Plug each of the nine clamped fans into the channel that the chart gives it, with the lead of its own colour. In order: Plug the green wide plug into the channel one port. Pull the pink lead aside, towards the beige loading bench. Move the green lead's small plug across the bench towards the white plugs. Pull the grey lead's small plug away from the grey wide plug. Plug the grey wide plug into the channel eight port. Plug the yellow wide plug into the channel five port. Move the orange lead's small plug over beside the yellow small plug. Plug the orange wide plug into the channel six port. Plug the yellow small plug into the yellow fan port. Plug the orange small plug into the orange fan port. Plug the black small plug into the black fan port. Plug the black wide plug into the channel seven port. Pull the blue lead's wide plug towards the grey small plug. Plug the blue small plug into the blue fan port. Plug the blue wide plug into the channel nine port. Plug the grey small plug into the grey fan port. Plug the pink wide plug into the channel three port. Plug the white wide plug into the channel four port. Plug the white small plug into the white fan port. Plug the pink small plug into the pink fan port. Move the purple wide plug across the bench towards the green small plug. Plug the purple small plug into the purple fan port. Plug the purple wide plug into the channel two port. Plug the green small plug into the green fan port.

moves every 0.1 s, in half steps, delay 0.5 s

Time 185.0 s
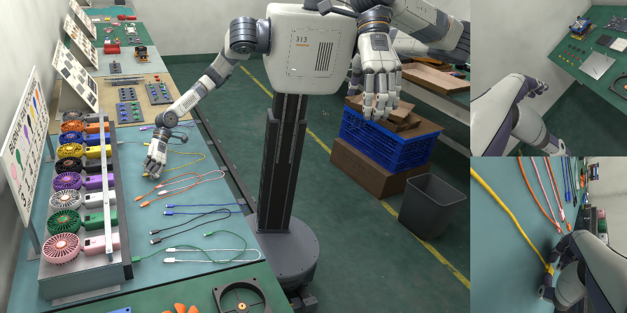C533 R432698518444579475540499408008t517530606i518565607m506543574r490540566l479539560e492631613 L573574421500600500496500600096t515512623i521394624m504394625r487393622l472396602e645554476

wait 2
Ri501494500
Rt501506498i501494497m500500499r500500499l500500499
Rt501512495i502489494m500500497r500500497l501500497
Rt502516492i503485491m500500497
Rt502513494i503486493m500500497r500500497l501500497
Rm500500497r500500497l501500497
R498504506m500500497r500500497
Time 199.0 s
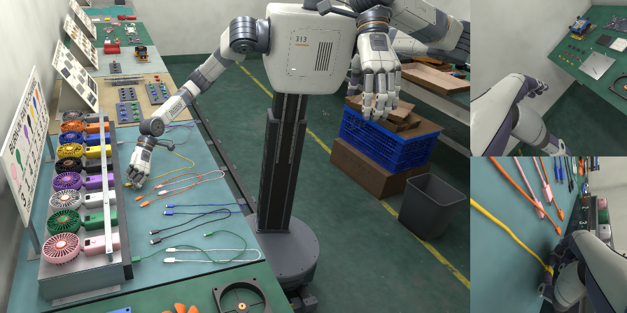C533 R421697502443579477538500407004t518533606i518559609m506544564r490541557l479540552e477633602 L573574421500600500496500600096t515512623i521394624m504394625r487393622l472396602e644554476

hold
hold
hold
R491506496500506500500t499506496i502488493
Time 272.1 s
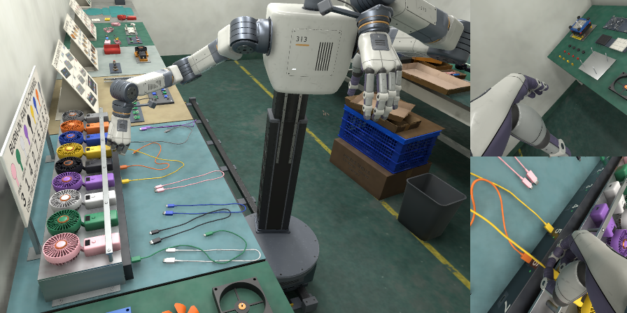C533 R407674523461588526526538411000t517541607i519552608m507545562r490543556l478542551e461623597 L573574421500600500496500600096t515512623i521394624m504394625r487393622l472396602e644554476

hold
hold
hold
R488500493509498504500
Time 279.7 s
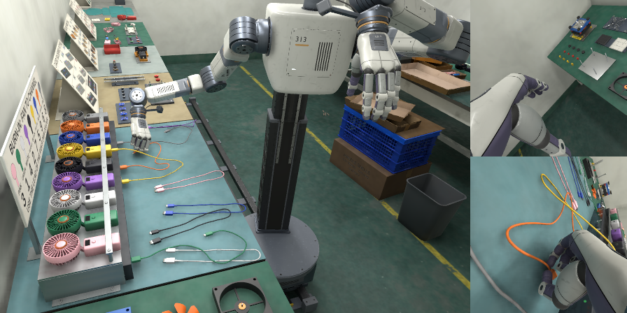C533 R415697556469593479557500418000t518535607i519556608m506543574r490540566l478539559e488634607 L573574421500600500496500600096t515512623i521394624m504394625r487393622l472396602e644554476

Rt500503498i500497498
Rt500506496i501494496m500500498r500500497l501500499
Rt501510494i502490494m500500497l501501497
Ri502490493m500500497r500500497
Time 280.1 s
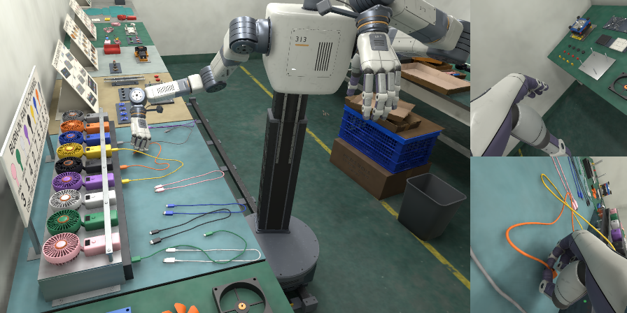C533 R415697556469593479557500418000t518537607i520551608m506543574r490540566l478539559e488634607 L573574421500600500496500600096t515512623i521394624m504394625r487393622l472396602e644554476

Rm500500497r500500497l501500498
Rm500500497r500500497l500500498
Rm500500497r500500497l500500498
Rm500500497r500500497l500500498
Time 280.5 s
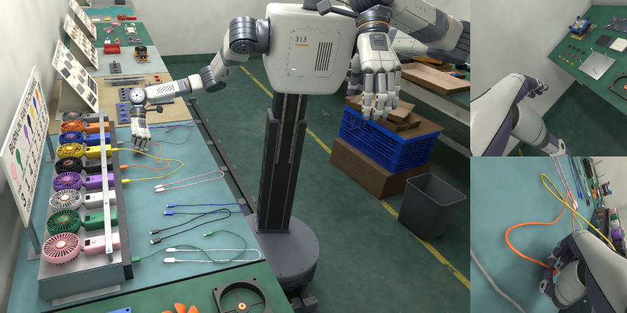C533 R415697556469593479557500418000t518538607i520551608m507544573r490540565l479539558e488634607 L573574421500600500496500600096t515512623i521394624m504394625r487393622l472396602e644554476

Rm500500497l500501498
R500498500m500500497r500501497l500501498
R500494500m500500497l500501498
R500488500
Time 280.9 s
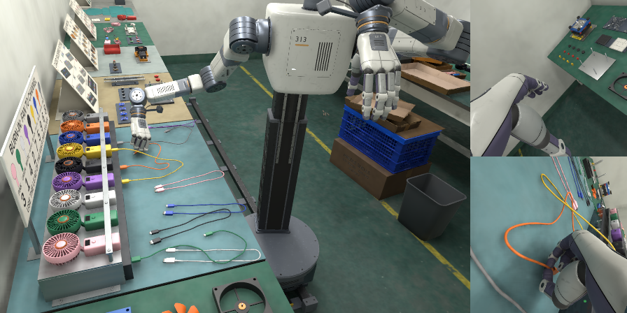C533 R415697556469593479557500418000t518538606i520551607m507544569r490540561l479540555e488634607 L573574421500600500496500600096t515512623i521394624m504394625r487393622l472396602e644554476

R500482500m500501498r499501499l500501499
R500474500
R500466500r499501499
R500468500r500501499
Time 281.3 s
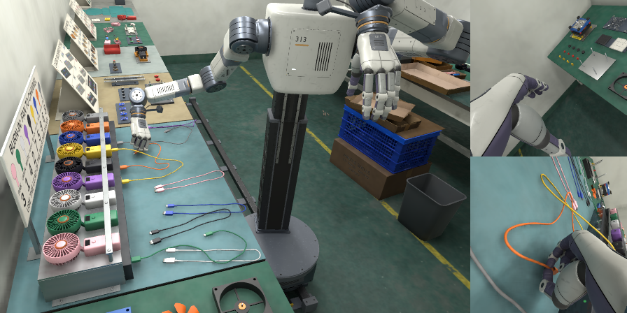C533 R415697556469593479557500418000t518538606i520551607m507544565r490541558l479541552e488634607 L573574421500600500496500600096t515512623i521394624m504394625r487393622l472396602e644554476

R500480500
hold
hold
hold
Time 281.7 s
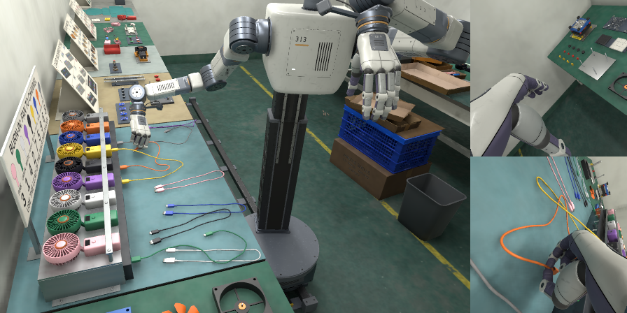C533 R415693556469593479557500418000t518538606i519551607m507545563r490542556l478542551e488633609 L573574421500600500496500600096t515512623i521394624m504394625r487393622l472396602e644554476

hold
R502502516500514500500
R501504533500528500500
R504506545500538500500t500509495i501492495
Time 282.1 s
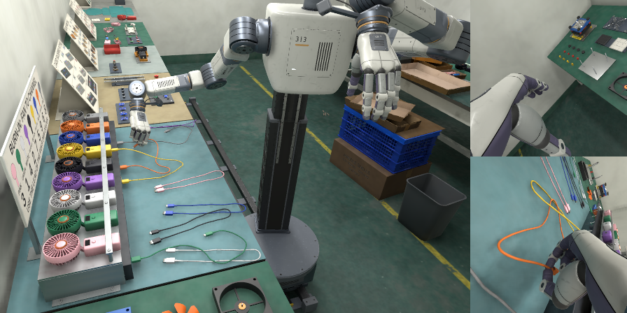C533 R415689556469593479557500418000t518538606i519551607m507545563r490543556l478542551e488632610 L573574421500600500496500600096t515512623i521394624m504394625r487393622l472396602e644554476

R504506545500540500500t500506497i501494497
R504506545500540500500
R500506546500540500500
R495506546500540500500
R493506545500540500500
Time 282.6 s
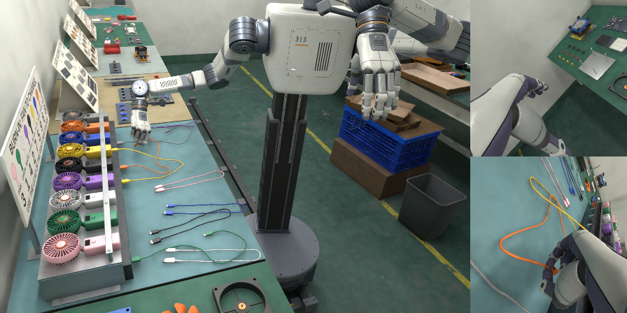C533 R415690560467593482548500412000t518538606i520551607m507545563r490543556l478542551e491632611 L573574421500600500496500600096t515512623i521394624m504394625r487393622l472396602e644554476

R491506546499540502500t500507497
R491506546499540502500i501493496
R487504545500540500500
R485504539500538500500
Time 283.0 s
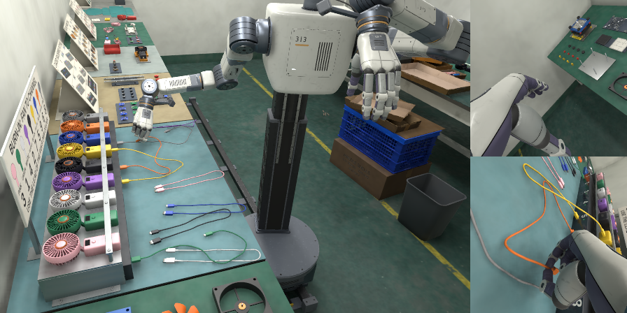C533 R415691569464593491523500403000t518538606i520551608m507545563r490543556l478542551e501633613 L573574421500600500496500600096t515512623i521394624m504394625r487393622l472396602e644554476

R477508538502534501500t501508496
R471516537502530501500
R475526526500520500500
R485534513500510500500i501492495
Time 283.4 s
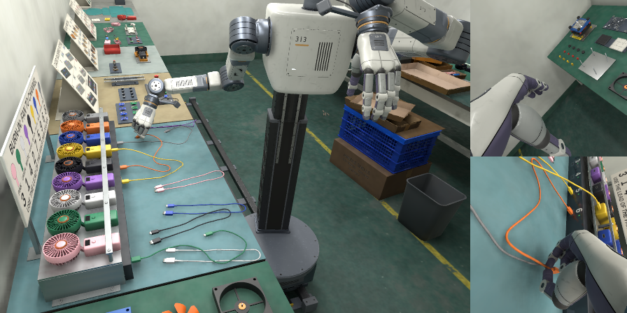C533 R413692579463593501496499400000t518538606i520551608m507545563r490543556l478542551e507634613 L573574421500600500496500600096t515512623i521394624m504394625r487393622l472396602e644554476

R497526503t501509495
hold
Rt500507496i501493496
Rt500505498i501495498
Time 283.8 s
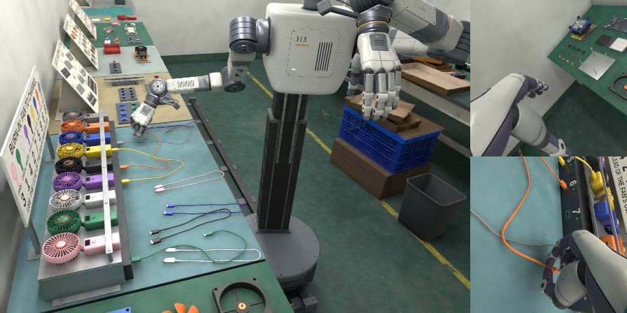C533 R409694586464593510474500403000t518538606i520551608m507545563r490543556l478542551e509635613 L573574421500600500496500600096t515512623i521394624m504394625r487393622l472396602e644554476

hold
Rt500506497i498495497
Rt500507497i500494496
hold
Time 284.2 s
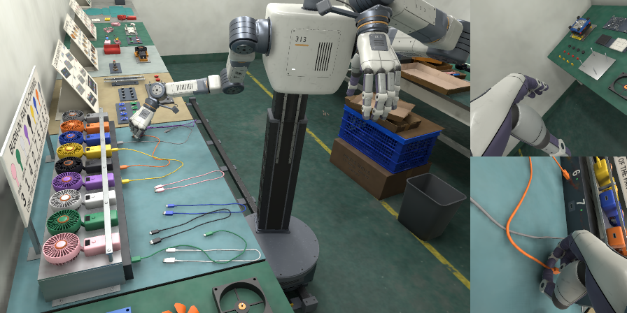C533 R408698587464593510472500404000t518538606i519551607m507545563r490543556l478542551e508637611 L573574421500600500496500600096t515512623i521394624m504394625r487393622l472396602e644554476

Rt500505498i501495498
Ri501496498
Rt500501499i500501499m500500502r500499502l500499501
Rt500495501i499509500m500499506r500499504l501498505
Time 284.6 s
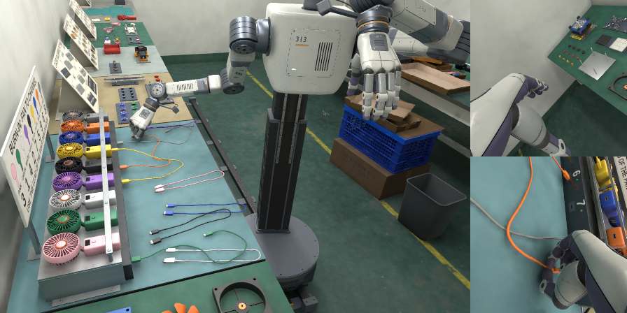C533 R408698587464593510472500404000t518538606i519551607m507545563r490543556l478542551e508637611 L573574421500600500496500600096t515512623i521394624m504394625r487393622l472396602e644554476

Rt500491501i498513500m500497509r500498508
Rt500491502i498512501m500499504l500499503
Rt500493501m499501506r500500504l500500502
Rt500496500r500500502l500500502
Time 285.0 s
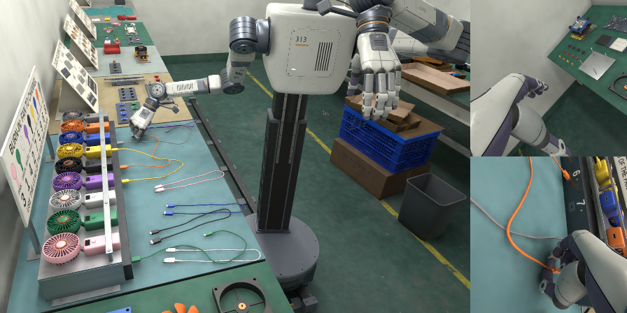C533 R408698587464593510472500404000t518538606i520551608m507545563r490543556l478542551e508637611 L573574421500600500496500600096t515512623i521394624m504394625r487393622l472396602e644554476

Rr500500502
Rm500500501l500500502
Rt500501500
hold
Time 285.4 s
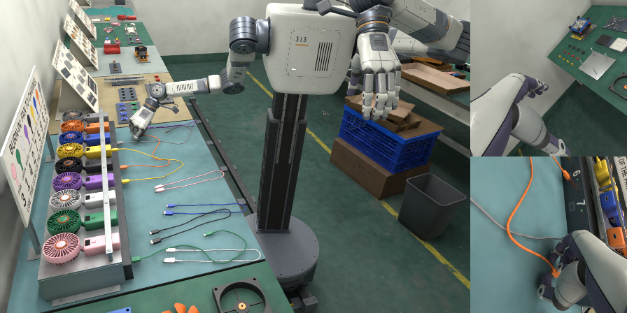C533 R408698587464593510472500404008t517530607i518564608m507543570r490540564l478540556e508637611 L573574421500600500496500600096t515512623i521394624m504394625r487393622l472396602e644554476

Rl501499501
hold
Ri500499500
hold
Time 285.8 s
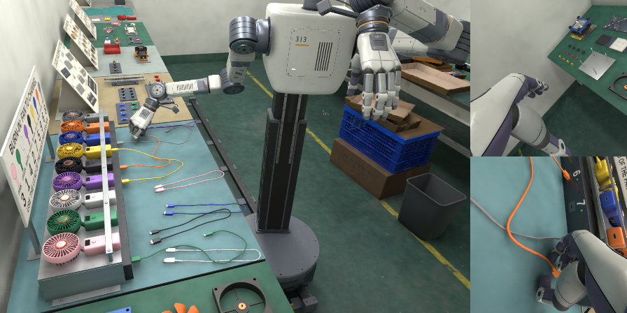C533 R408698587464593510472500404012t517527607i517565608m506544574r490540566l478540558e508637611 L573574421500600500496500600096t515512623i521394624m504394625r487393622l472396602e644554476

hold
R499502502
hold
hold
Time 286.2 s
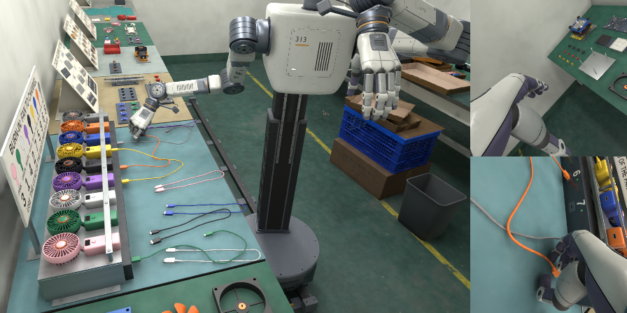C533 R408698587464593510472500404011t517528607i517565608m506543574r490540566l479539560e508637611 L573574421500600500496500600096t515512623i521394624m504394625r487393622l472396602e644554476

hold
R498502499
Rt499491501i499510500
R499500497t499490500i499513500
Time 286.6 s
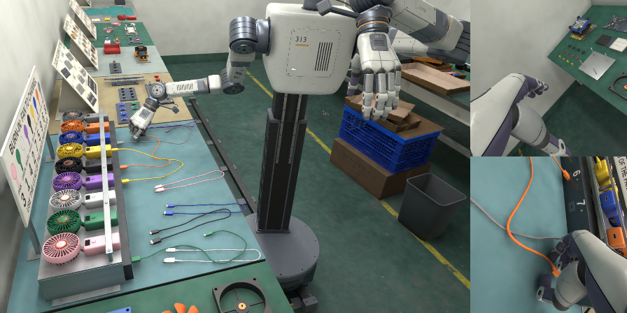C533 R408698587464593510472500404010t517528607i517565608m506543574r490540566l479539560e508637611 L573574421500600500496500600096t515512623i521394624m504394625r487393622l472396602e644554476

R498500495t498490499i499513499
R495498491t499494499i499508499
R492494492t500499500i500501500
R494488493i500497501
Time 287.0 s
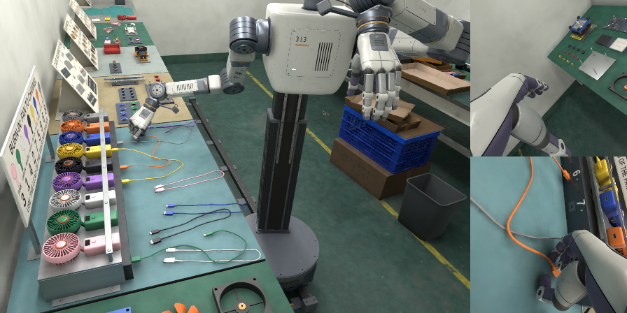C533 R408698587464593510472500404011t517528607i517565608m506543574r490540566l479539560e508637611 L573574421500600500496500600096t515512623i521394624m504394625r487393622l472396602e644554476

R495482496i500496501
R498474499
R500466504
R507458509
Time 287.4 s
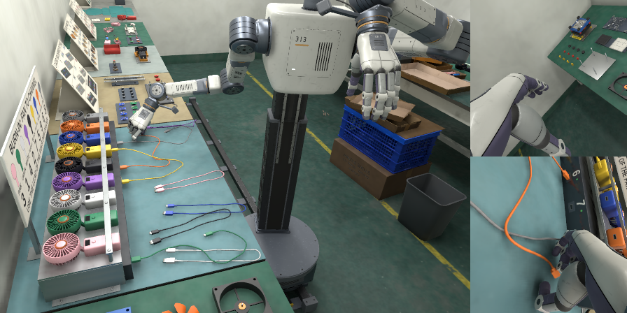C533 R407698586464593510472500404029t516517606i516580607m506543574r490540566l479539560e508637611 L573574421500600500496500600096t515512623i521394624m504394625r487393622l472396602e644554476

R509460510
R508474508
hold
hold
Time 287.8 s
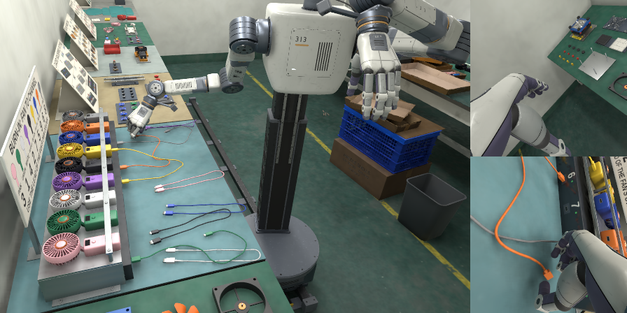C533 R407694586464593510472500404026t516518607i516576608m506543574r490540566l479539560e507636612 L573574421500600500496500600096t515512623i521394624m504394625r487393622l472396602e644554476

hold
R499514497496496485500t501509500i501490500
R497528497492494473500t501512500i501488500
R495540496493494475500i501492500
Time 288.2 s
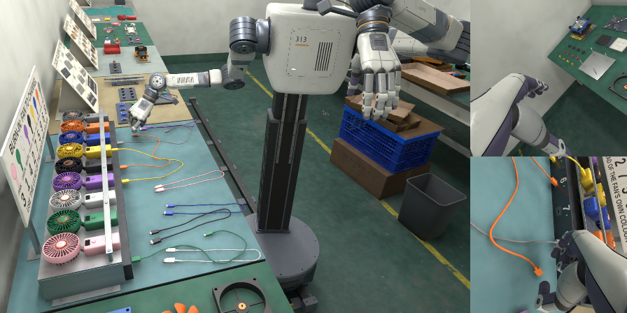C533 R408688587464593511472500404026t516518607i516576608m506543574r490540566l479539560e509633615 L573574421500600500496500600096t515512623i521394624m504394625r487393622l472396602e644554476

R495542498i501496500
R498530499t500501500
R498512499500500500500t500494499i501495499m500500499r500500499
Rt500498500i500499500m501500500r499500500
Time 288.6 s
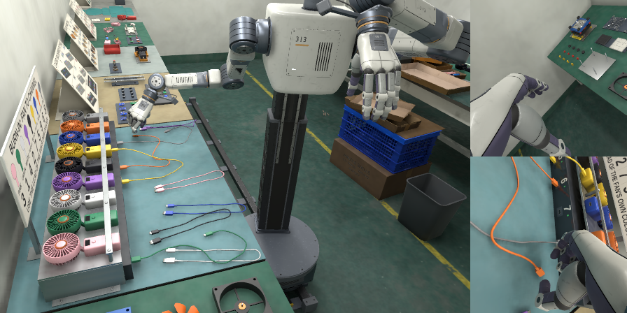C533 R408690587472596508474500403015t517525607i517568608m506543574r490540566l479539560e504632615 L573574421500600500496500600096t515512623i521394624m504394625r487393622l472396602e644554476

Rt500501499i500498499m501500500r499500500
Rt500506498i500496498m500500498r500500498l500500498
R500500500t500501500i500499500m499500500r501500500l500501500
R501498498t500501501i499502501l500500501
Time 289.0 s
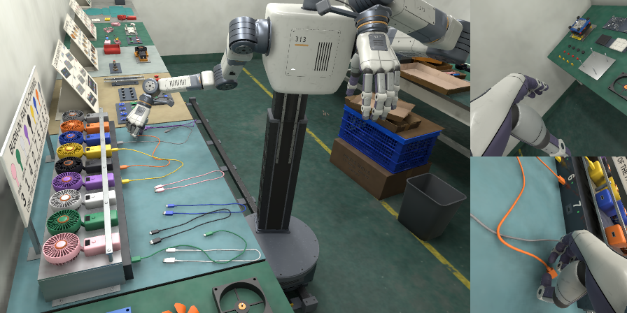C533 R408696587477597506475500403009t517530607i518564608m506543574r490540566l479539560e501633613 L573574421500600500496500600096t515512623i521394624m504394625r487393622l472396602e644554476

Rt500503501i500497501m500500502l500500501
Rt500504500
Rt500505500i500495500
Rt500504500i500495500
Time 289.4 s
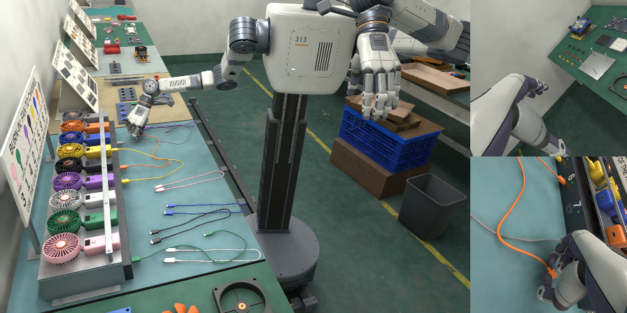C533 R407696587477597506475500403006t517531605i518560607m507543573r490540565l479539559e501633613 L573574421500600500496500600096t515512623i521394624m504394625r487393622l472396602e644554476

Ri500495500
Rt500502500i501495500
Rt500497500i501495499
Ri501495499
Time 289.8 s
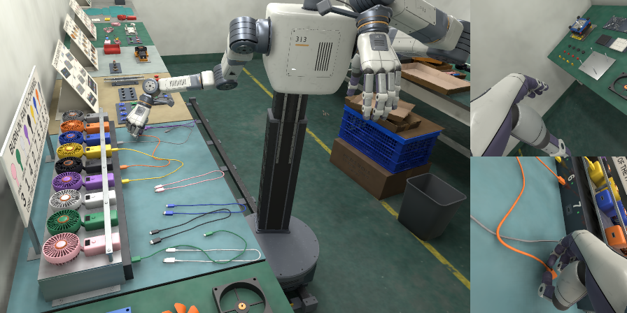C533 R408696586477597506475500403002t517533606i518558608m506543574r490540566l478539560e501633613 L573574421500600500496500600096t515512623i521394624m504394625r487393622l472396602e644554476

Rt500499500i500497499
Rt500504498i500498498m500500499
Rt501506498i501497498m500500497r500500497l501500497
Rt501506498i501497498
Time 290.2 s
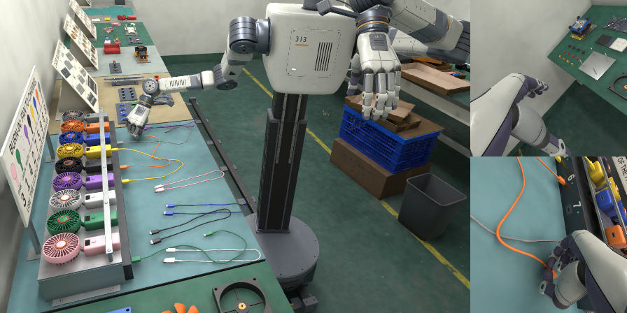C533 R408696586477597506475500403000t517536607i519553609m506543574r490540566l478539560e501633613 L573574421500600500496500600096t515512623i521394624m504394625r487393622l472396602e644554476

Rm500500497r500500497
Rt500505498i500496498m500500497r500500497l500500498
Rm500500497l500500498
Rm500500497r500500497l500500498
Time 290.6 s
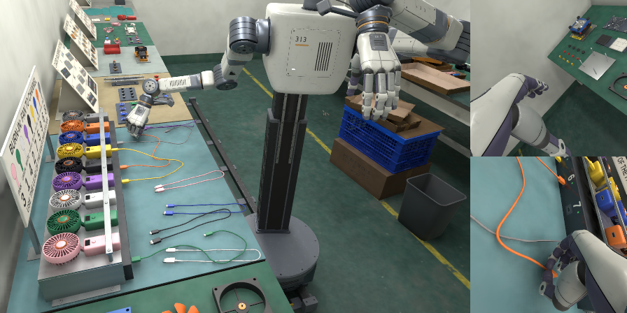C533 R408696586477597506475500403000t517535606i519550607m506543574r490540566l479539559e501633613 L573574421500600500496500600096t515512623i521394624m504394625r487393622l472396602e644554476

Rm500500497r499500497l500501498
Rm500500497l500501498
R500494500m500500497r500501498l500501498
R500490500m500501498
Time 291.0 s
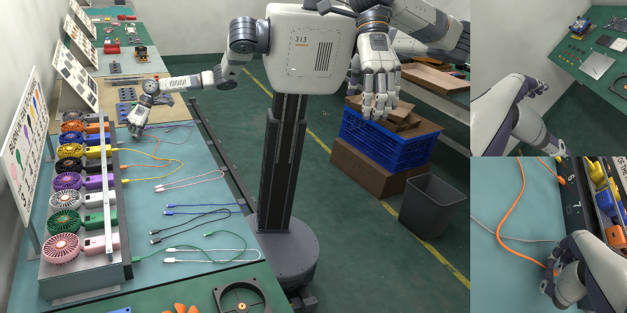C533 R408696586477597506475500403000t517538606i520549607m506543570r491540561l479539556e501633613 L573574421500600500496500600096t515512623i521394624m504394625r487393622l472396602e644554476

R499484502r500501499l500501499
R500480500m500501499r499502499
R500470500
R500466500
